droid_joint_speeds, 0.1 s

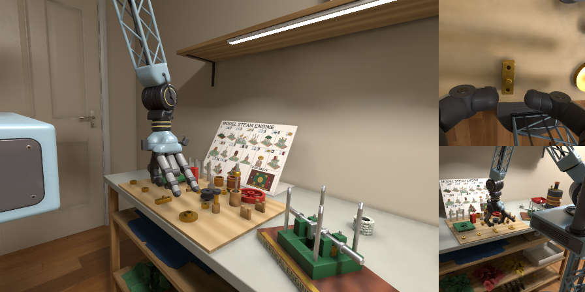R joints -43 37 -17 127 15 21 109, 499 213 863, -1 -10 -100, -7 -99 10, 27, tips 0 -27 158, 30 125 157, 0 24 160, -30 125 157. Torso joints 547. Camera 132 -349 1096, 73 66 -15, 68 -74 5

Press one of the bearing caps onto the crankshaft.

[0.07, 0.18, 0.10, -0.03, 0.07, -0.17, -0.04, 0.82, 0.000, 0.000, 0.000, 0.000, 0.000, 0.000, 0.000, 0.000, 0.000, 0.000, 0.000, 0.000, 0.000]
